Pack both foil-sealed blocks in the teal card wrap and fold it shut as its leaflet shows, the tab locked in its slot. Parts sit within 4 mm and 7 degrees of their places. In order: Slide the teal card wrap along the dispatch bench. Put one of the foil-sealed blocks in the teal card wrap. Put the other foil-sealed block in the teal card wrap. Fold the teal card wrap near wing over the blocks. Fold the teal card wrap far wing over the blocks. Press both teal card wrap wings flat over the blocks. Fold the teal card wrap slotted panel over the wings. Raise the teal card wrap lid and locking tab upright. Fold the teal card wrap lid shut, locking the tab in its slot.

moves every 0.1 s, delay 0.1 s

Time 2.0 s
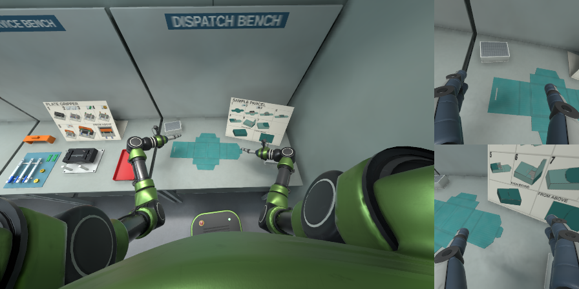C561 R560707363468561572593506536126t500425646i512574647m488574647e556657254 L422694373508572569599488500126t500575645i512426647m488426647e436654256

R500499499 L500499499
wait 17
L502500499t500499500i500501500m500501500
L511505499499501501500t500491500i500509500m500509500
L523511499498501502500t500488500i500512500m500512500
L539518500496502504500t500489500i500511500m500511500
L551523500495503504500t500489500i500511500m500511500
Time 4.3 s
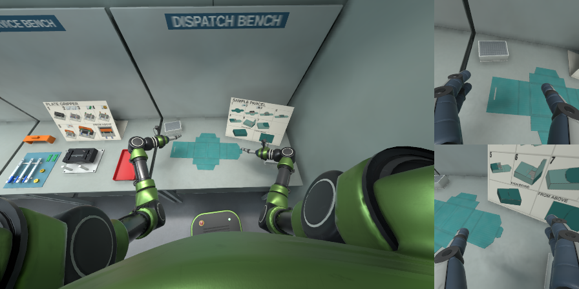C561 R560707363468561572593506536126t500425646i512574647m488574647e557657254 L426696373508573568599489500111t500565646i512436647m488436647e438654255

L558526500495504505500t500496501i500503501m500503501
L560527500495504505500t500483501i500513501m500513501
L561528500495504505500t500498500i500499500m500499500
L561528500494504505500t500487500i500510500m500510500
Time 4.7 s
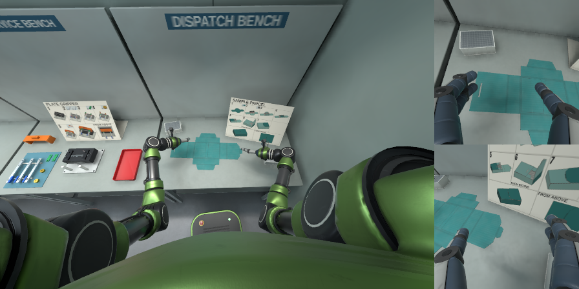C561 R560707363468561572593506536126t500425646i512574647m488574647e556657254 L444705374506577563600495496088t500552647i512447648m488447648e441655255

L561528500494504505500t500505499i500498499m500498499
L561528500494504506500t500493500i500506500m500506500
L561528500495504506500t500507499i500496499m500496499
L560529500495504505500
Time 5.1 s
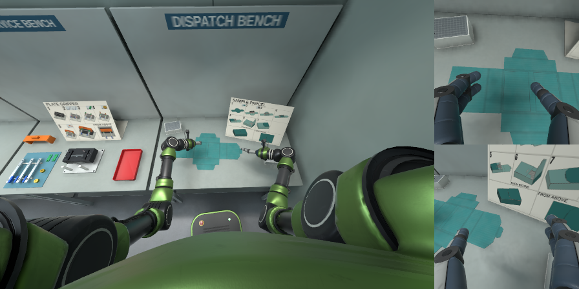C561 R560707363468561572593506536126t500425646i512574647m488574647e556657254 L461713374504581559600500493084t500550647i512449647m488449647e444654257

L551532500495503504500
L539535499496502503500
L523534499
L511529498
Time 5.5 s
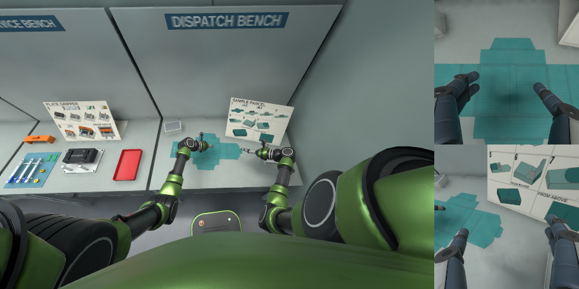C561 R559707363468561572593506536126t500425646i512574647m488574647e556656254 L478724374501584554599505489092t500555646i512446647m488446647e448652264

L503518499
L500509498
hold
hold
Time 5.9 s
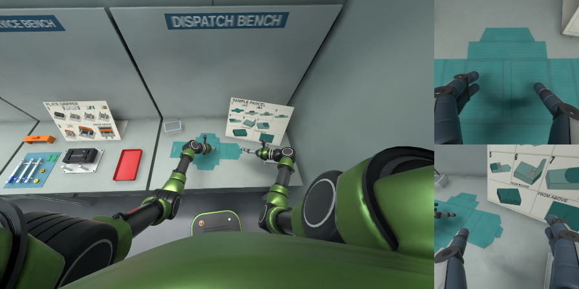C561 R560707363468561572593506536126t500425646i512574647m488574647e556656253 L481732374501585553599506489093t500556646i512446647m488446647e450651267

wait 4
L499499498
hold
hold
hold
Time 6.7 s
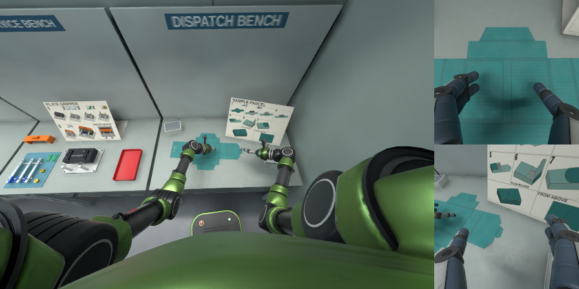C561 R559707363468561572593506536126t500425646i512574647m488574647e556656254 L481732374501585553599505489093t500556646i512446647m488446647e450651267

hold
L500508499500501500500
L501517499
L501521499
L500519499
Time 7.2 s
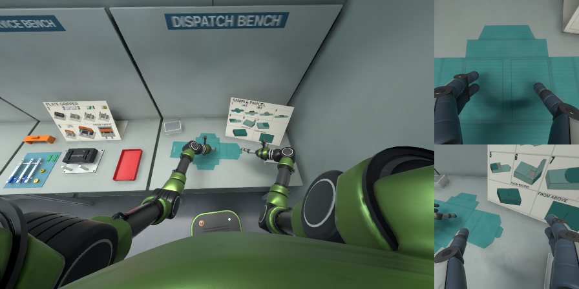C561 R559707363468561572593506536126t500425646i512574647m488574647e556657254 L481735374502585553599506488093t500556646i512446647m488446647e450650269

L500512498
L500506496
L501505484
L504505471499499500500
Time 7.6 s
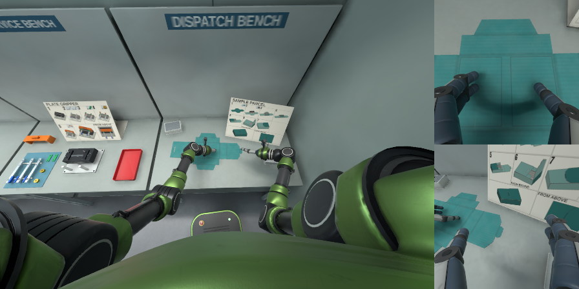C561 R559707364468561572593506536126t500425646i512574647m488574647e556657254 L481737375502584554599505488093t500556646i512446647m488445646e450650270

L506505458499498500500
L507505451
L507505448499498501500
L507505447m500502501
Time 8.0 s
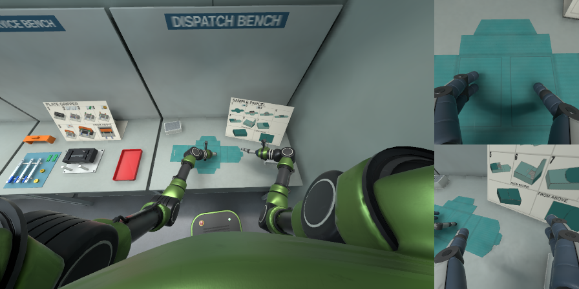C561 R559707363468561572593506537126t500425646i512574647m488574647e556657254 L483737365501584554599505490093t500555646i512446647m488444646e449653260

L508505447499498500500
L507505448499498500500
L508505447499498500500
L507505448499498500500t500501499
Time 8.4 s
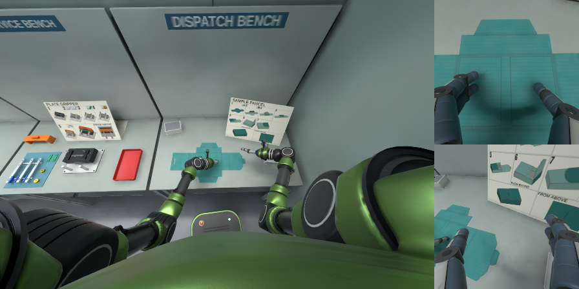C561 R559707364468561572593506536126t500425646i512574647m488574647e556657254 L486737350500584554600505492093t500555646i512446647m488444647e447656245

L507505451
L505505458499499500500m500503500
L503505470t500502500
L501504482
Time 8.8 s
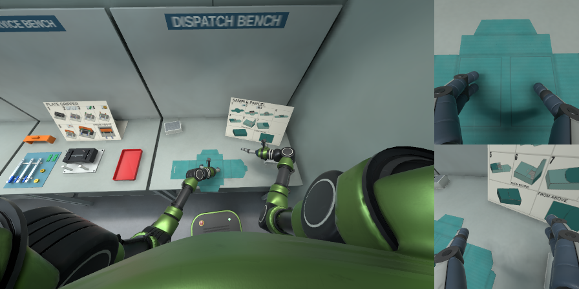C561 R559707364468561572593506537126t500425646i512574647m488574647e556657254 L488738336499584554600506494093t500555645i512446647m488444647e443657232

L500500491
L500493495
L499481496
L500469498t500500501
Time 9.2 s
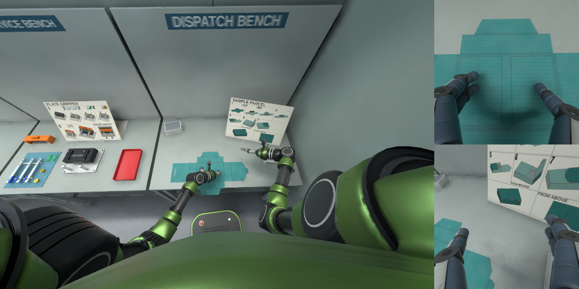C561 R559707364468561572593506536126t500425646i512574647m488574647e556657254 L489737332499585553600506494094t500557645i512446647m488446646e442656229

L499471498t500499500m500499500
Lt500499500
hold
hold
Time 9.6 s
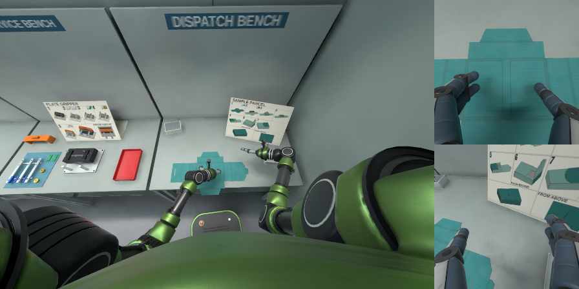C561 R559707364468561572593506537126t500425646i512574647m488574647e556657254 L489729332499585553600505494093t500556645i512446647m488446647e441656226

hold
R491496490499499499500 L500487500
R482492480497498498500 L500474499
R469486467495497496500 L498457498501503499500
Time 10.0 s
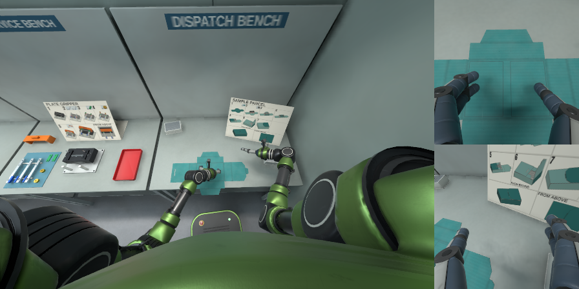C561 R559707363468562572593506537126t500425646i512574647m488574647e556657253 L489728331499585553600505494093t500556645i512446647m488446647e441656226

R461483459494496496500 L496446497501506499500
R455480454494496495500 L493438496501510498500
R453480453493496495500 L492435496501513498500
R453479452493495495500 L491434496501514498500
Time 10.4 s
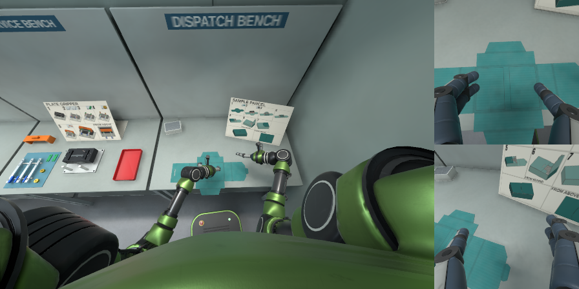C561 R548703352468567567592504540126t500425646i512574647m488574647e551656242 L488713331503584554599504489093t500556645i512446647m488446647e440655222

R454480452493495495500 L491433497502515497500
R454480452493495495500 L492434497502514497500
R454480452493495495500 L492437496502514497500
R455480453493495495500 L493447497501511498500
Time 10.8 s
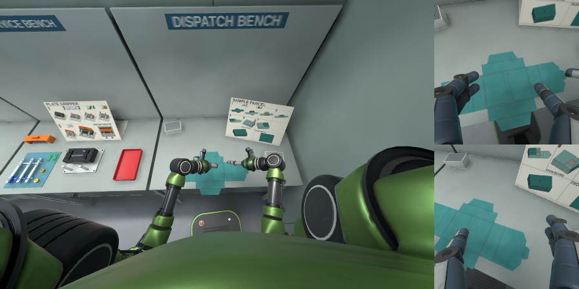C561 R532696335470575559590501544126t500425646i512574647m488574647e551653223 L485689330515583554596501471093t500556645i512446647m488446647e442655222

R457481454493495496500 L495460497501509499500
R464484462494496497500 L497476498
R472488471495497498500
R484493483
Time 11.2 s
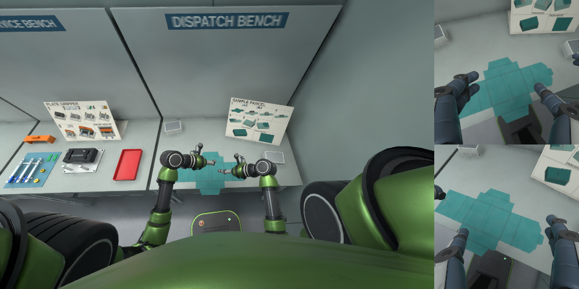C561 R520691322472580552588500548126t500425646i512574647m488574647e557650216 L484677329521582553593500463093t500556645i512446647m488446647e443656225

R492496492
hold
hold
hold
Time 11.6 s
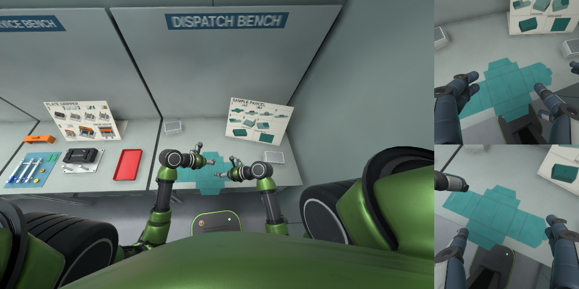C561 R516689318472582550587500549126t500425646i512574647m488574647e560649214 L484676329521582553593500462093t500556645i512446647m488446647e443656225

hold
B500500498
B501499492
B503499482
B505498472
B506497462
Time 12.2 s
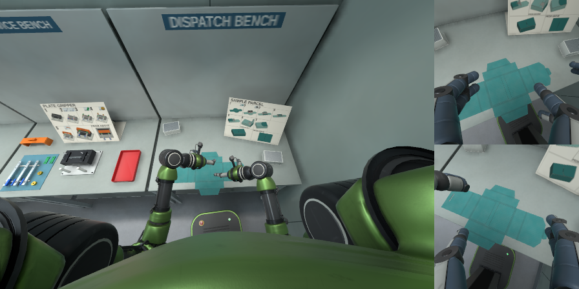C561 R516689318472582550587500549126t500425646i512574647m488574647e560649215 L484676330521582553593500462093t500556645i512446647m488446647e443656225

B507496453
B509496445
B510495438
B511494431
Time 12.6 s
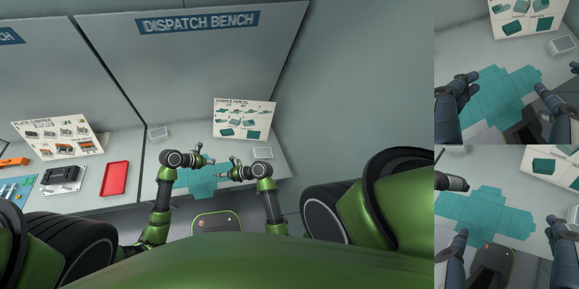C561 R516689318471582550587500549126t500425646i512574647m488574647e560649214 L484676329521582553593500462093t500556645i512446647m488446647e443656225

B511494425
B512494421
B513493418
B513493415
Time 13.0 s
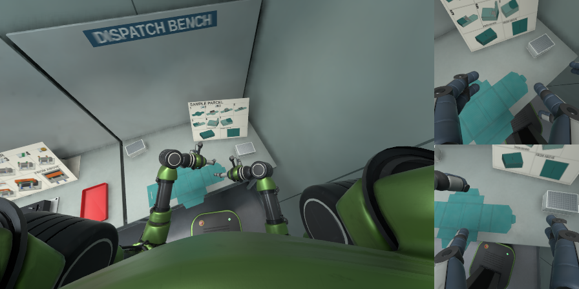C561 R516689318471582550587500549126t500425646i512574647m488574647e560649214 L484677329521582553593500462093t500556645i512446647m488446647e443656225

B513493414
B513493414
B513493415
B513493417
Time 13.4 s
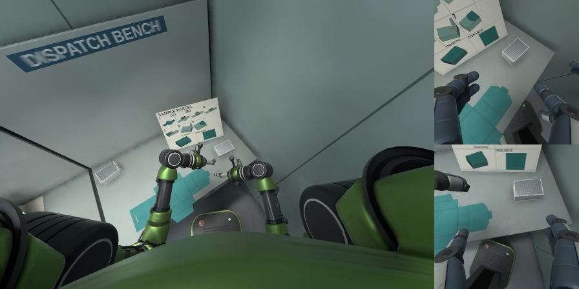C561 R516689318471582550587500549126t500425646i512574647m488574647e560649214 L484677329521582553593500462093t500556645i512446647m488446647e443656225

B512493421
B512494426
B511495431
B510495438
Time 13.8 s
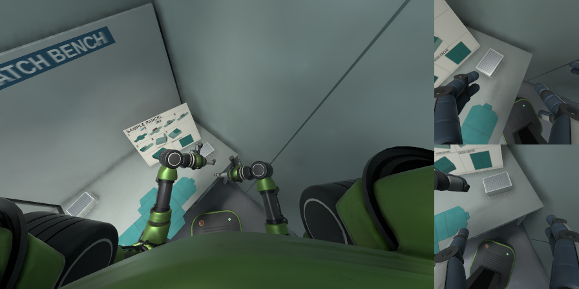C561 R516689318471582550587500549126t500425646i512574647m488574647e560649213 L484677329521582553593500462093t500556645i512446647m488446647e443656227

B508495445
B507496454
B506497463
B504498472
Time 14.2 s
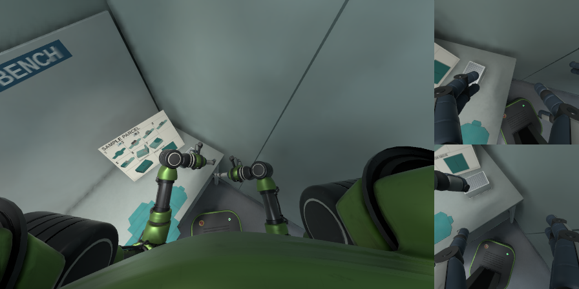C561 R516689318471582550587500549126t500425646i512574647m488574647e560649213 L484677329521582553593500462093t500556645i512446647m488446647e443656226

B503499482
B501500492
hold
hold
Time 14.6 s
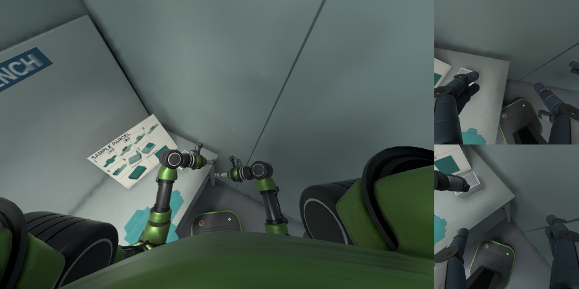C561 R516689318471582550587500549126t500425646i512574647m488574647e560649214 L484677329521582553593500462093t500556645i512446647m488446647e443656225

hold
hold
hold
hold
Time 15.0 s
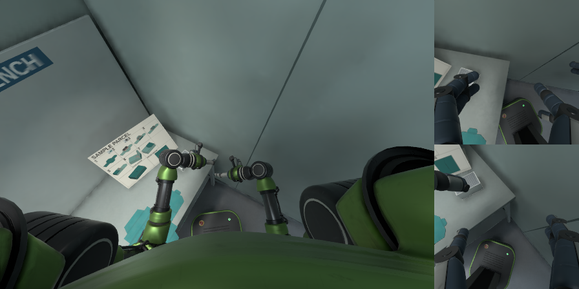C561 R516689318471582550587500549126t500425646i512574647m488574647e560649214 L484676330521582553593500462093t500556645i512446647m488446647e443656225

R500504499e500504500 L500504499e500504500
R500512499e500512500 L500512499e500512500
R500522499e500521500 L500522499e500520499
R500529499e500526500 L500529499e500526499
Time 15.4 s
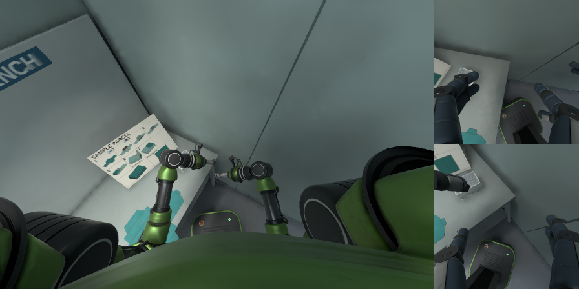C561 R516689318471582550587500549126t500425646i512574647m488574647e560650214 L484677329521582553593500462093t500556645i512446647m488446647e443657225

R500533500e500528500 L500533499e500528499
R500532500e500528500 L500532499e500528499
R500526499e500528500 L500526499e500528501
R500516499e500523500 L500516499e500523502
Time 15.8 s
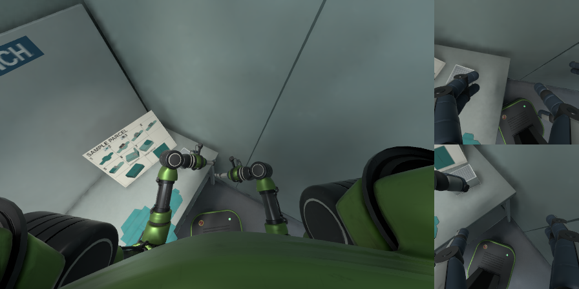C561 R516691318471582550587500549126t500425646i512574647m488574647e560649214 L484678329521582553593500462093t500556645i512446647m488446647e443656224

hold
hold
hold
hold
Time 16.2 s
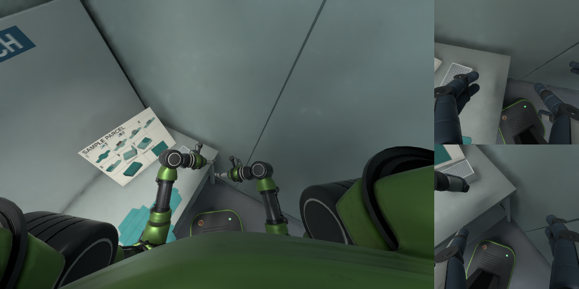C561 R516689318471582550587500549126t500425646i512574647m488574647e560649214 L484676329521582553593500462093t500556645i512446647m488446647e443656225

L491499501499495500500t500506500i500493500m500493500
L481499503498490500500t500508500i500491500m500491500
L468497506496484500500i500493500
L460497507495480501500
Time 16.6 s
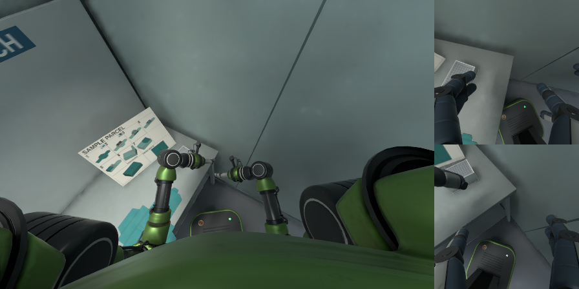C561 R516689318471582550587500549126t500425646i512574647m488574647e560649214 L480676330518583553595500468106t500562645i512439647m488439647e443656224

L455496508495477501500
L453497508494476501500
L452497507495475501500
L451497506495475501500
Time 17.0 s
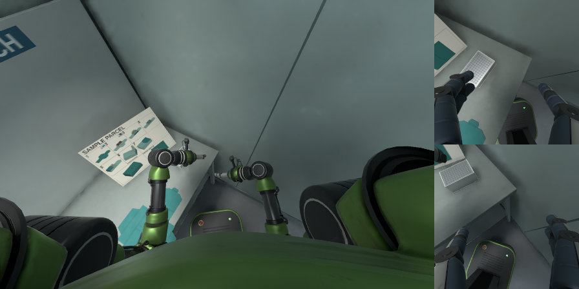C561 R516689318471582550587500549126t500425646i512574647m488574647e560649214 L466675333505586551600499492109t500564645i512437647m488437647e445656224

L449497504495475501500
L448497502495475500500
L446498500495475500500
L445498498495475500500
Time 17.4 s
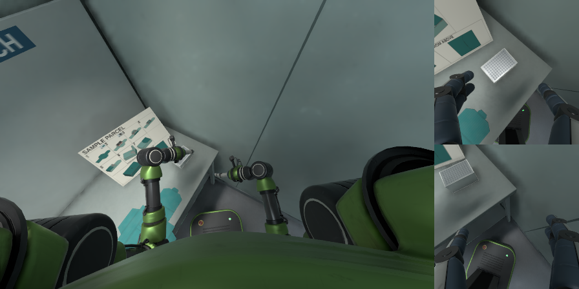C561 R516689318471582550587500549126t500425646i512574647m488574647e560649214 L449675334492589545598499519109t500564645i512437647m488437647e446656225

L444499496495475500500
L443499494495475500500
L442499492496475500500
L440500490496475500500
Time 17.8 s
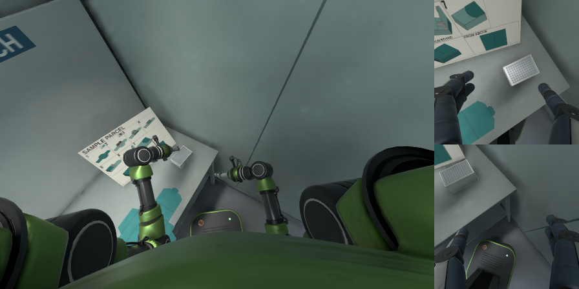C561 R516689318471582550587500549126t500425646i512574647m488574647e560649214 L431675333481591536589500545109t500564645i512437647m488437647e447656227

L440500487496475499500
L439501485496475499500
L439501483497475499500
L439502481497475499500
